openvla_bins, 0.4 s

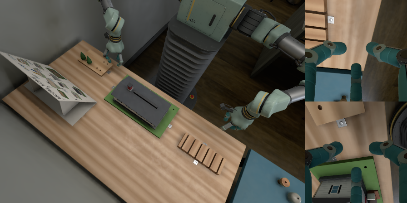R -222 -244 937, -19 53 83, 97 -6 25, 46, tips 0 -31 147, 26 15 146, -27 16 147. L 360 111 753, -12 43 89, -6 -90 43, 35, tips 0 26 146, 22 -13 146, -22 -13 146. Base. Camera 859, 11 -44 -89

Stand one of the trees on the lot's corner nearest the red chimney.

58 107 130 144 120 100 82 128 128 128 128 128 128 128 128 128 128 128 128 128 128 128 64 128 128 128 128 128 128 128 128 128 128 128 128
